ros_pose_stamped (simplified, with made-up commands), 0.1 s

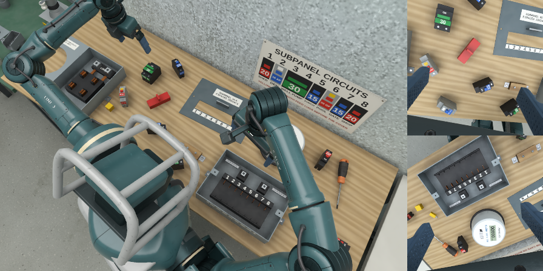R 347 -59 1255, 0 0 -100, 0 100 0, 110. L 340 480 1175, 20 -12 -97, 26 -95 17, 110. Base. Camera 49 -206 1977, 28 31 -91, 76 -65 1
right_pose: {position: {x: 0.3472, y: -0.0591, z: 1.2554}, orientation: {x: 0.000, y: 1.000, z: 0.001, w: 0.000}}
right_gripper: {position: 0.1100}
left_pose: {position: {x: 0.3400, y: 0.4799, z: 1.1749}, orientation: {x: 0.983, y: 0.141, z: 0.090, w: 0.072}}
left_gripper: {position: 0.1100}
base: {forward: 0.0000, left: 0.0000, turn_left: 0.000}

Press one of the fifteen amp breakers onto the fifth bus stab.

right_pose: {position: {x: 0.3475, y: -0.0594, z: 1.2552}, orientation: {x: 0.000, y: 1.000, z: 0.001, w: 0.000}}
left_pose: {position: {x: 0.3397, y: 0.5030, z: 1.1389}, orientation: {x: 0.984, y: 0.130, z: 0.085, w: 0.088}}
base: {forward: -0.0001, left: 0.0000, turn_left: 0.000}
